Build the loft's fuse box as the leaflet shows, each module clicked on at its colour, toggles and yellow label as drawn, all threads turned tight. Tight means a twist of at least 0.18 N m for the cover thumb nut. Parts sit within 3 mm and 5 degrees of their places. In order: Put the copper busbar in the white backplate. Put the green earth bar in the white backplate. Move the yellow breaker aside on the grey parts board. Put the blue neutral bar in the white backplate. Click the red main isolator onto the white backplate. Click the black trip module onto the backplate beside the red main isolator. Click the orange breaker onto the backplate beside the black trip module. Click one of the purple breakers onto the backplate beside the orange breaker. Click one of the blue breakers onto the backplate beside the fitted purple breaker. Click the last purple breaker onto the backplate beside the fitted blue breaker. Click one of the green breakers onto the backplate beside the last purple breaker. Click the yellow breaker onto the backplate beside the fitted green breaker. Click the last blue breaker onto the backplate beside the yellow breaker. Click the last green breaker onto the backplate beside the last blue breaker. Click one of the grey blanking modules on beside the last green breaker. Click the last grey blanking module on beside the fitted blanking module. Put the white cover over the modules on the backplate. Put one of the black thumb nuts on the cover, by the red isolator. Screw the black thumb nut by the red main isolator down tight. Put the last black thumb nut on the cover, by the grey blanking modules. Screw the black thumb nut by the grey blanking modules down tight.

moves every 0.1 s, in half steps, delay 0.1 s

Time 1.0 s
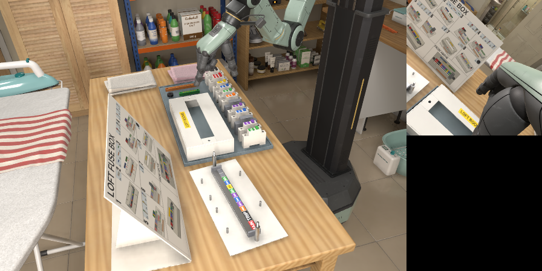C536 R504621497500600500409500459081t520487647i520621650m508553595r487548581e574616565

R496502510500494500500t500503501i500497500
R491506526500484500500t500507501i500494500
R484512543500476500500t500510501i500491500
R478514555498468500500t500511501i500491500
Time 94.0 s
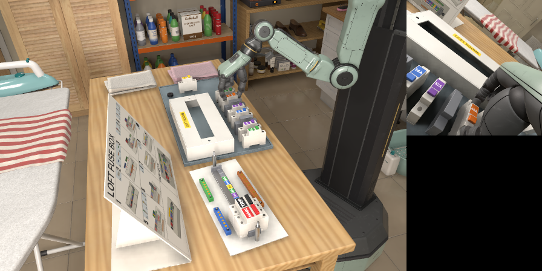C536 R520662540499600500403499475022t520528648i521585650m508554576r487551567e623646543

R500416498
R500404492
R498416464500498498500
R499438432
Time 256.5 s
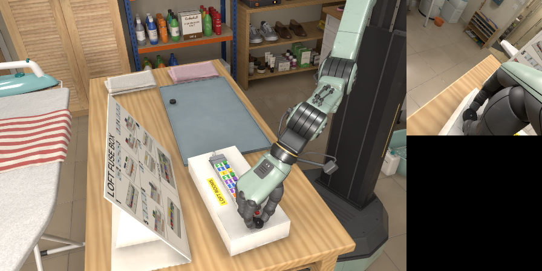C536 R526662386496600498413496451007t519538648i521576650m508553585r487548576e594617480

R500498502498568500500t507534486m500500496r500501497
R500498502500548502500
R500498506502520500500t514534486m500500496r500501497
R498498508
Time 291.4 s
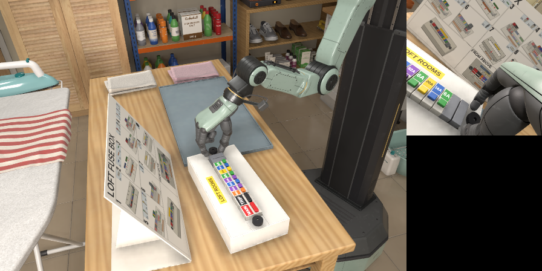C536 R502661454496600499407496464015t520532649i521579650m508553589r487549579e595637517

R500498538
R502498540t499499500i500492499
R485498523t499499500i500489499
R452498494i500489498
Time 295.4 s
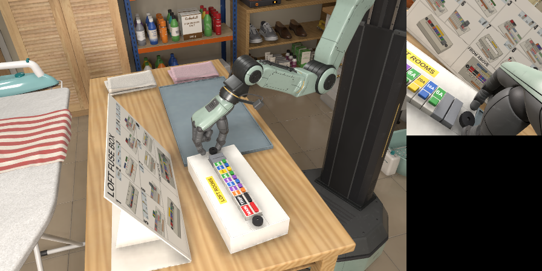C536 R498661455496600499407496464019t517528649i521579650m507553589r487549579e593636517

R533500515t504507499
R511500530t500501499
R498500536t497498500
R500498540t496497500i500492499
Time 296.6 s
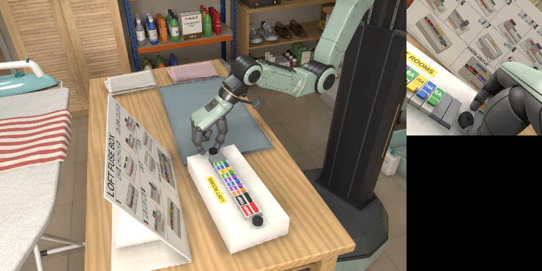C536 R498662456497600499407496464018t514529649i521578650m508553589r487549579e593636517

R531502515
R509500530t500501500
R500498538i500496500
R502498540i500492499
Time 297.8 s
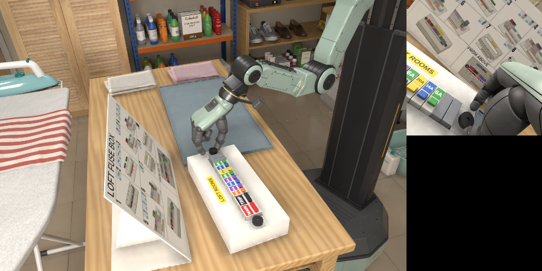C536 R498661456497600499407496465018t515529649i521578650m508553589r487549579e593636517

R531500515
R509500528t500501500
R500500536i500496500
R502498540t498499500i499492499
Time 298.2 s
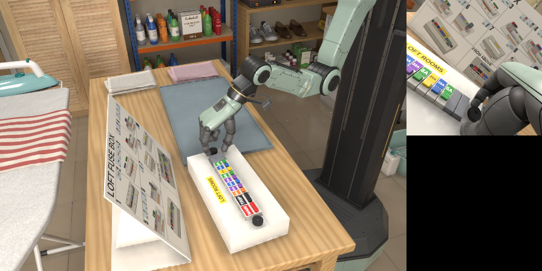C536 R503661456496600498407495464017t521533649i521586651m507553589r487549579e597638519

R487498525i500490499
R452498494i500489498
R451500474i500496499
R487504473i500501500
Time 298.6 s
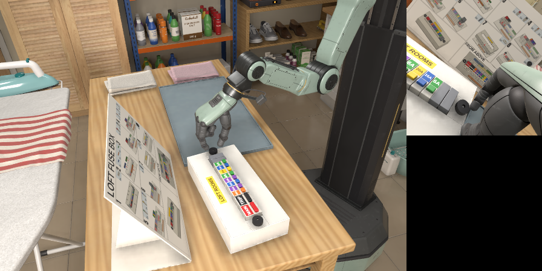C536 R498661461496600498407496464014t519533649i520578650m508553589r487549579e594637520

R515504475
R521498471t503502500
R525500477t506503500
R536500494t507505500
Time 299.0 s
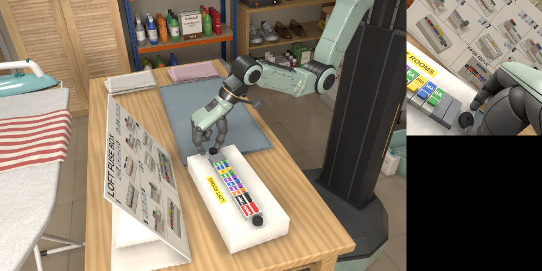C536 R498661456497600499407496465017t514530649i521578650m508553589r487549579e593636517

R531502515t505505499
R509500528t501501500i500501500
R500500536t499499500
R502498540i500493499
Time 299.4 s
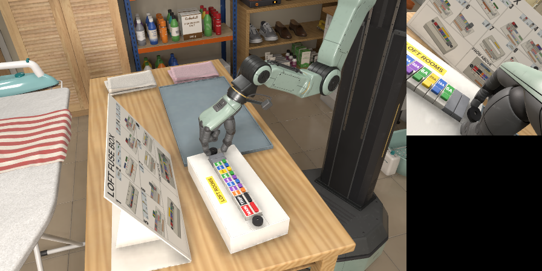C536 R503661456496600498407495464016t521534648i520586651m507553589r487549579e597638519

R487498525i500490498
R454498494i500490498
R451500474i500496499
R485504475i500501501
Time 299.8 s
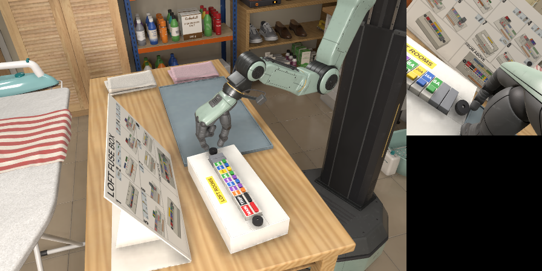C536 R499661461496600498407496464014t520533649i520578649m508553589r487549579e594637520

R515504475
R521500471
R527500477t505503500
R536500494t506505500
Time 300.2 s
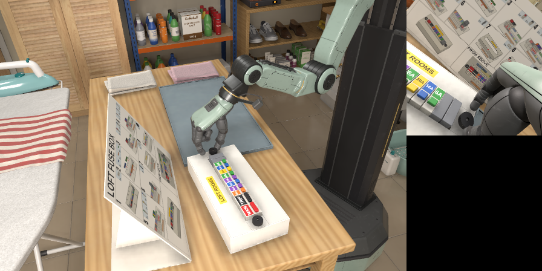C536 R498661456497600499407496464018t515529649i521579650m508553589r487549579e593636517

R531500513t504505499
R509500528t501501500
R500500536t499499500i500496499
R502498540i500493498
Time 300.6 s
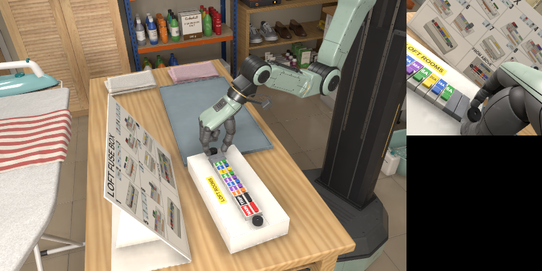C536 R503661455496600498407495464016t521534649i520585651m507553589r487549579e597638519

R487498525i500490498
R454498494i500490498
R451500474i500496499
R485504475i500501500
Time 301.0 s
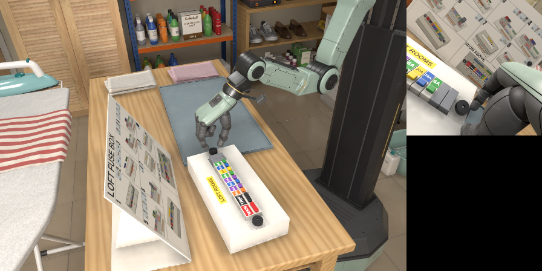C536 R499661461496600498407496465014t520533649i520578650m508553589r487549579e594637520

R511504483
Ri500502501
Rt504503500
R502500496t505503499
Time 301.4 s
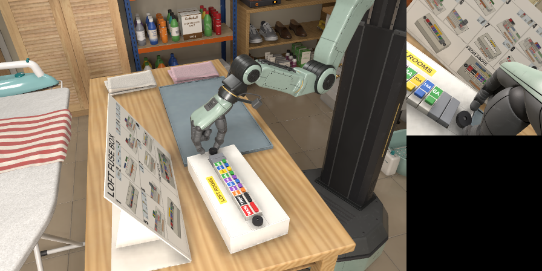C536 R497661457496600499407496464016t516531649i521579650m508553589r487549579e592636518

hold
Rt506504500
Rt506505500
R503500488t506505500
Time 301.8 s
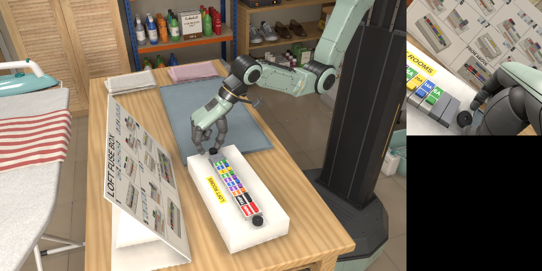C536 R497662457496600499407496464017t517530648i521579650m508553589r487549579e593636518

R509500474
R521500479t506507499
R536500496t506509499
R529500517t503507499
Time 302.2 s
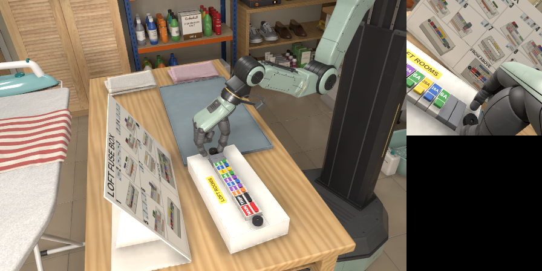C536 R500661454496600499407496464016t521531649i521579650m508553589r487549579e594636517

R509498530t499500500
R498500536t497497500
R500498540t496496500i499492498
R483496523i500490498
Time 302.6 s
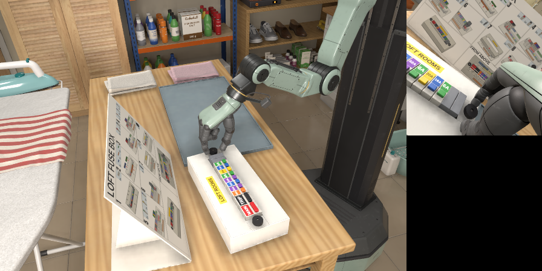C536 R503661458496600498407495464015t522536648i520587651m507553589r487549579e597638520

R450498492i500490498
R455500474i500498499
R491506472i500501500
R517504475
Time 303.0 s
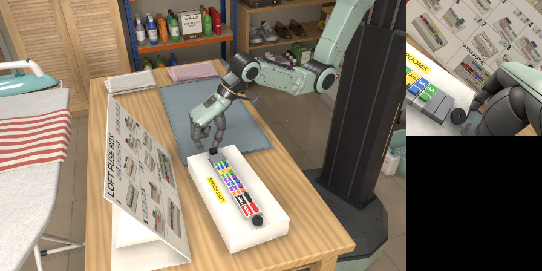C536 R496661459497600499407496464013t519533648i521577649m508553589r487549579e592636518

R521500471i500502501
R527500477t506502501
R536500494t507504500
R529502515t505504500
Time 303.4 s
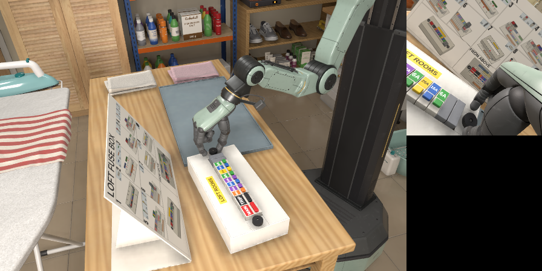C536 R499661455496600499407496465018t515529649i521579650m508553589r487549579e594636517

R507500530t500501500
R500498538t499500500
R502498540t498499500i499492499
R483498521i500490498
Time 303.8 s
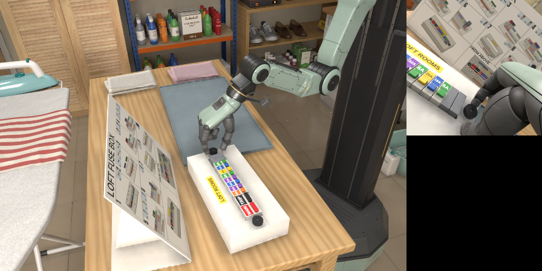C536 R503661459496600498407495464018t520533649i520587651m507553589r487549579e597638520

R450498490i500490498
R453500474i500497499
R491504474i500501500
R517504475
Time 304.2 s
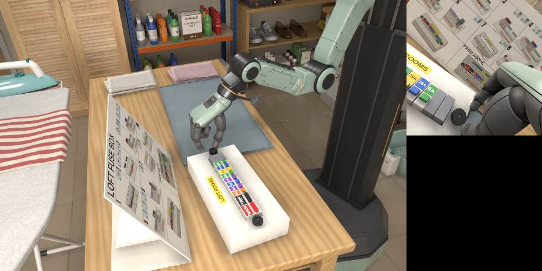C536 R496661459496600499407496464013t520533649i521577650m508553589r487549579e592636518

R521500471i500502501
R527500477t506503500
R536500494t507505499
R529502517
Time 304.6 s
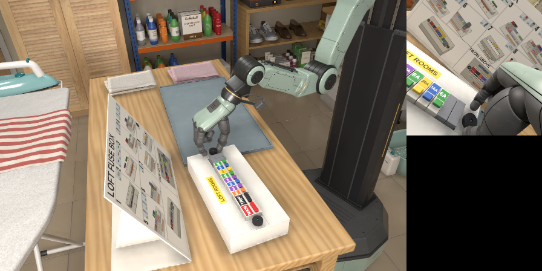C536 R500661454496600499407496464017t517530649i521579650m508553589r487549579e594636517

R507500532t500501500
R500498538t499499501
R502498538i499492498
R483498521t499499500i500490497
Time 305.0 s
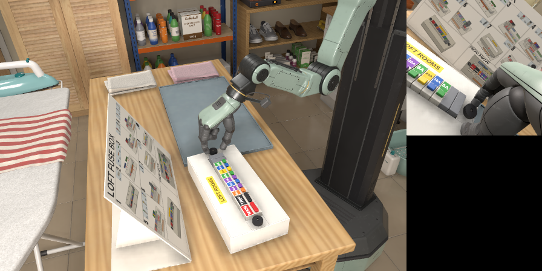C536 R503661459496600498407495464018t520533649i520587652m507553589r487549579e597638520

R450498490i500490498
R453500474i500497500
R491504474i500501501
R517504475
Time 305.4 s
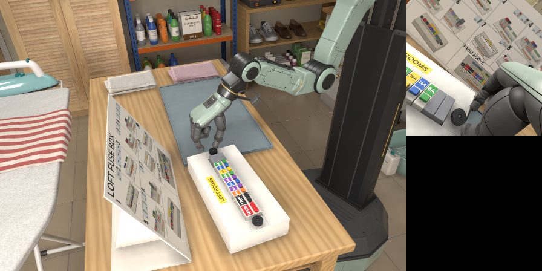C536 R496661459497600499407496464014t519532649i521577650m508553589r487549579e592636518

R521500471t503502500i500502500
R527500477t506503500
R536500494t507505500
R529502517
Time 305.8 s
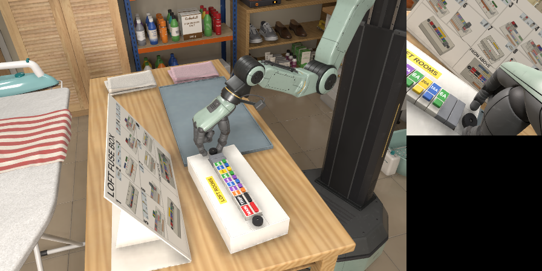C536 R500661454496600499407496465017t517530649i521579650m508553589r487549579e594636517

R507500532t500501500
R500498538t499499500
R502498538i499492499
R483498521t499499500i500490499
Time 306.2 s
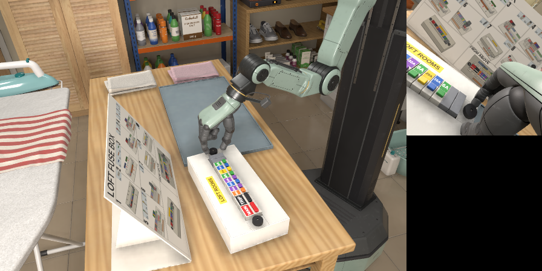C536 R503661459496600498407495464018t521534649i520587651m507553589r487549579e597638520

R450498490i500490498
R453500474i500497499
R491504474i500501500
R517504475
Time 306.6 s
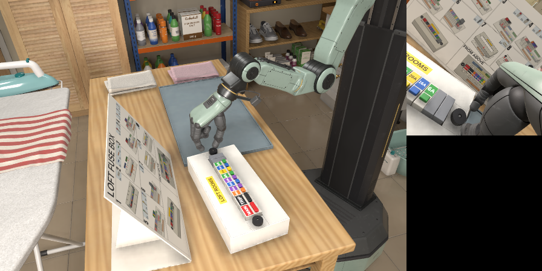C536 R496661459497600499407496464014t519532649i521577649m508553589r487549579e592636518

R521500471
R527500477t506503500i500501500
R536500494t507505500
R529502517
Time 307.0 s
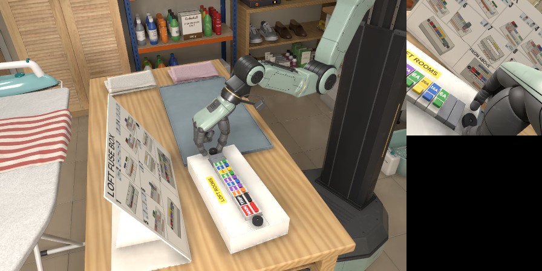C536 R500661454496600499407496464017t518530649i521579650m508553589r487549579e594636517

R509500530t500501500
R500500538t499499500
R502498540t498499500i499492499
R483498521i500490499
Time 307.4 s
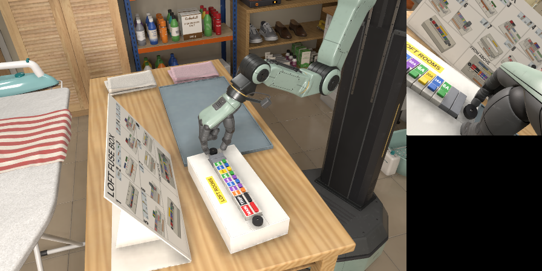C536 R503661459496600498407495464018t521534649i520587651m507553589r487549579e597638520

R450498490i500490499
R453500474i500497499
R491504474i500501500
R513504483
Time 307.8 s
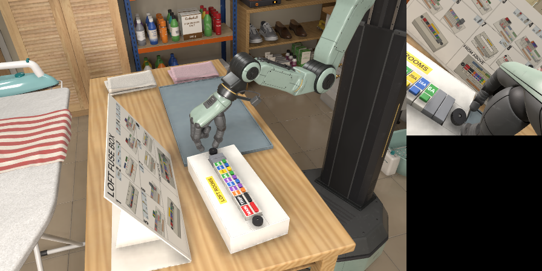C536 R496661459497600499407496464013t519532649i521577650m508553589r487549579e592636518

Rt504502500
hold
Rt506502500i500501500
hold
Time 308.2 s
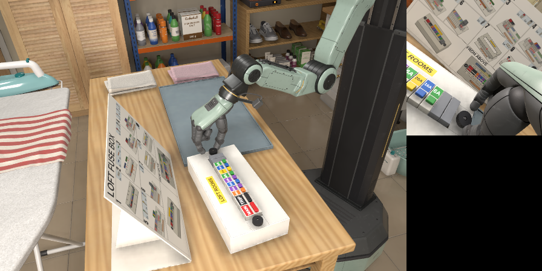C536 R497661457496600499407496464016t516531649i521579650m508553589r487549579e593636518

Rt506504499
R505500488t506504499
R511500473t506505499
R521498479t507506499
